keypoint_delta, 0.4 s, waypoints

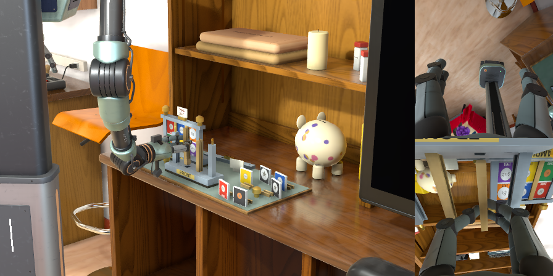R -70 624 2015, 69 0 72, -72 3 69, 5, tips 0 -12 144, 12 10 146, -12 10 145. L -602 457 2338, 0 100 0, 100 0 -6, 126, tips 0 75 145, 12 -74 147, -12 -74 147. Base. Camera 741, 0 29 96, 100 0 0

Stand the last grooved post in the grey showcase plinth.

R502503500496500503503499496t500526486i500478489m500478489 L500500500 B501500500
